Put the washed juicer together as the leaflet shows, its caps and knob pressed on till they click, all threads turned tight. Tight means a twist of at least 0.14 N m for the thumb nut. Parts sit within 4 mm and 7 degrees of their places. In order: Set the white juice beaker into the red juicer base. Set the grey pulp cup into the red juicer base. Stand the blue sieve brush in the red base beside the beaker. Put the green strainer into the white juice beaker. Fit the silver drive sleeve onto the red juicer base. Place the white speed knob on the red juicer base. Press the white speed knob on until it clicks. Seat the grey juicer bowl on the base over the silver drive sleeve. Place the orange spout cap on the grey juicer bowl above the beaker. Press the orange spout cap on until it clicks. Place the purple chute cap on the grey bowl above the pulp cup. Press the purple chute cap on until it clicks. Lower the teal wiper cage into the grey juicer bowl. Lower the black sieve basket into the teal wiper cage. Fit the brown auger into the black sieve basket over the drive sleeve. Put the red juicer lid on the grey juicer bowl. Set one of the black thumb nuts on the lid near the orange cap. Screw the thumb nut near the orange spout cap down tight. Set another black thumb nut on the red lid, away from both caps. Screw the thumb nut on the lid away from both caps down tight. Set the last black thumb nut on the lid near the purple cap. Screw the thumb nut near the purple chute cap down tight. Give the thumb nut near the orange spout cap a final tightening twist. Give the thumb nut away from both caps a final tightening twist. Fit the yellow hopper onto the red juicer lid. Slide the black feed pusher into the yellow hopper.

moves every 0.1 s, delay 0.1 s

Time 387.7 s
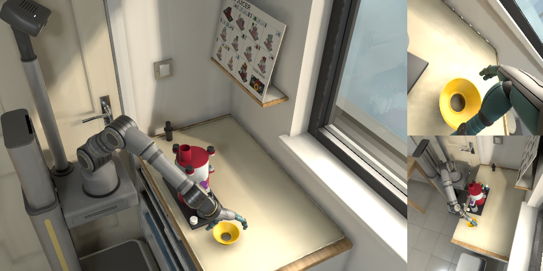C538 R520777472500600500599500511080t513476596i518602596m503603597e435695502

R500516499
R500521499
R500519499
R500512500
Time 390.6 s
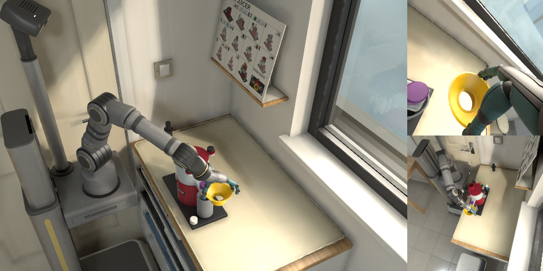C538 R513746483500600500599500511080t495492600i520590602m503603597e421682516

R479455536
R478457537
R476458537
R473460539
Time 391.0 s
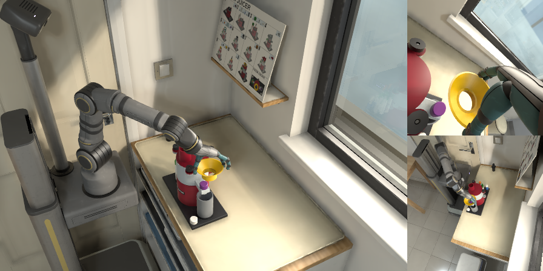C538 R504727498500600500599500511080t495492600i520590602m503603597e409678524

R470464539
R466471540
R463480539500499501500
R465495533
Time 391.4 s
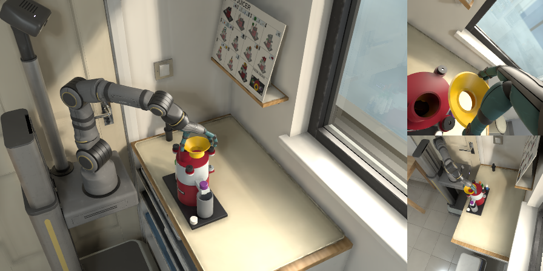C538 R492715512500600500599500511080t495492600i520590602m503603597e396677531

R471507525
R483510514
hold
hold
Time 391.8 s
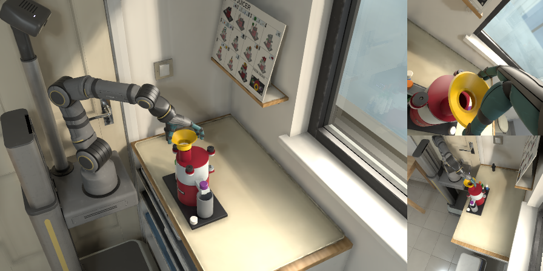C538 R483716520500600500599500512080t495492600i520590602m503603597e383679536

R501500500
hold
R501500500501500500500
R503502499504500500500
R504506499507500500500
R504512499
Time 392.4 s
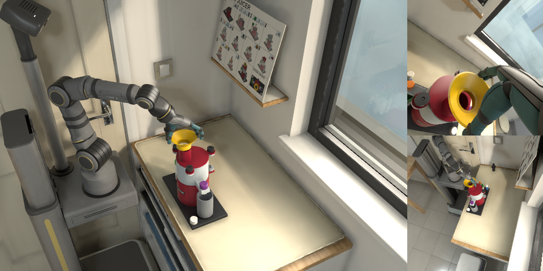C538 R483716520500600501599500512080t495492600i520590602m503603597e383679536

R502516499503500500500
R501512500
R501506500
R501501500
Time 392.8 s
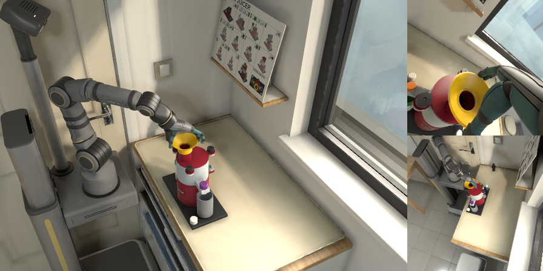C538 R483721520499600507599500512080t495492600i520590602m503603597e384679535

hold
hold
R501501500t501508502i499493502
R501502500t501500500i500500501
Rt500499499i500501499m500501499
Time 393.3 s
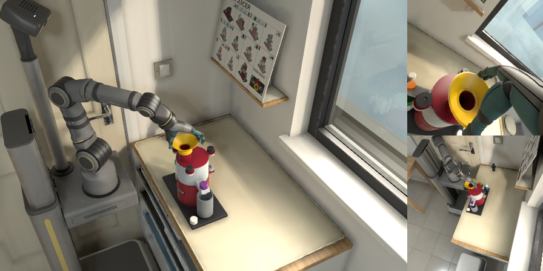C538 R483722520500600507599500512080t495491600i520591602m503603597e384679535

Rt500498499i500501499m500502498
Rt500498499i500501498m500503497
Rt499498499i500503498m500504497
Rt497497498i500504497
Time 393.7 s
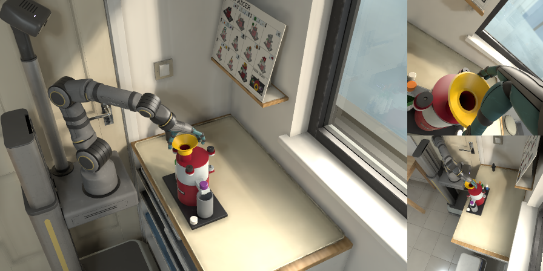C538 R483722520500600507599500512080t495489598i521593600m503605595e384679535

Rt503494498i499504498m500500501
Rt511491498i498505498m500497502
R501499500t513492499i498505498m500496503
R501494500t513494499
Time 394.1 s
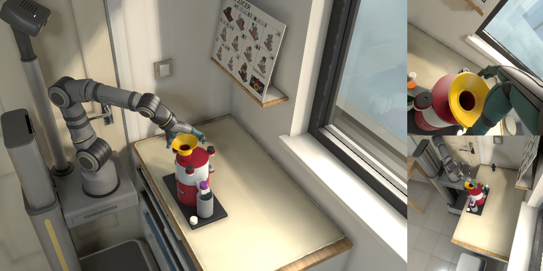C538 R483722520500600507599500512080t500482597i519598598m503605596e384679535

R501487500t509496499
R501484500i499502499
R501486500t503499499
R501491500
